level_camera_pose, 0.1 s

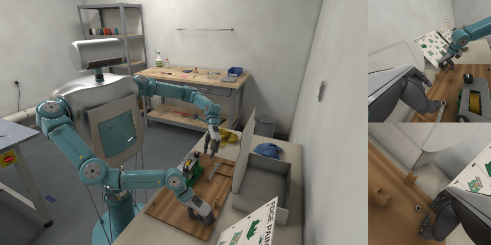R 55 715 543, 1 100 0, 89 0 -46, 15, tips 18 26 106, 17 67 107, 6 44 74. L 107 572 804, -29 92 -25, -37 14 92, 26, tips 15 -19 124, 15 -75 125, 7 -44 74. Base. Camera 721, -1 45 89, 100 2 0
R514679386501600500589500454015t500500500i500500500m500500500 L527643451471592475463514592026t500500500i500500500m500500500 B500500500

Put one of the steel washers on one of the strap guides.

R514679386500600500589500454015t499501500 L530644448477596482476512596026
